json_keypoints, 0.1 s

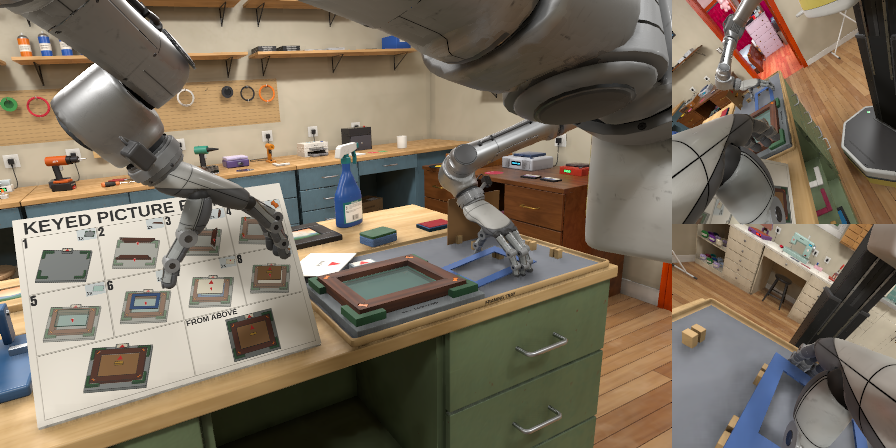R 454 -311 880, -4 -13 -99, -96 27 0, 104, tips 8 -19 128, 25 123 129, 7 121 130, -11 122 126. L 447 365 1068, 0 0 -100, 5 100 0, 104, tips 7 24 126, 25 -126 126, 7 -127 126, -12 -127 123. Base. Camera -61 605 1266, 74 -61 -26, -65 -76 -7
{"right": {"points": [458.2, -295.9, 999.4, 513.1, -327.7, 880.3, 394.0, -294.3, 880.6], "thumb": [7.8, -18.9, 127.7], "index": [25.0, 122.6, 128.6], "middle": [6.8, 120.9, 130.2], "ring": [-11.4, 121.9, 126.4]}, "left": {"points": [446.8, 364.5, 1188.0, 449.9, 426.6, 1068.1, 443.5, 303.1, 1067.8], "thumb": [7.1, 23.9, 126.2], "index": [24.9, -126.4, 126.4], "middle": [6.8, -127.0, 126.4], "ring": [-11.5, -127.2, 122.5]}, "base": [0.0, 0.0, 0.000]}

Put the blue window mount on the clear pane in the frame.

{"right": {"points": [458.0, -295.8, 999.4, 513.0, -327.6, 880.3, 393.8, -294.3, 880.6], "thumb": [7.0, 0.9, 132.2], "index": [24.8, 111.2, 132.5], "middle": [6.8, 114.7, 132.2], "ring": [-11.4, 119.8, 127.4]}, "left": {"points": [446.8, 364.8, 1187.9, 449.9, 426.6, 1068.0, 443.6, 303.4, 1067.8], "thumb": [7.1, 24.8, 126.2], "index": [25.4, -126.5, 125.6], "middle": [6.8, -126.9, 126.4], "ring": [-11.4, -128.0, 122.3]}, "base": [0.0, -0.1, 0.000]}
